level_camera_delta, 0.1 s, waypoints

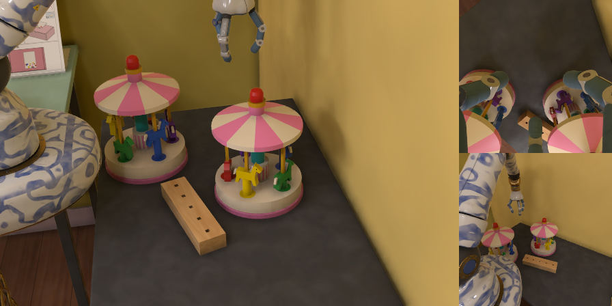R -10 519 1229, -1 100 0, 61 0 -79, 70, tips 0 -43 147, 37 22 146, -37 21 147. Base. Camera 759, -2 55 84, 100 4 0

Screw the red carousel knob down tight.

R493511534500486500501t500500500i500500500m500500500 B500500500
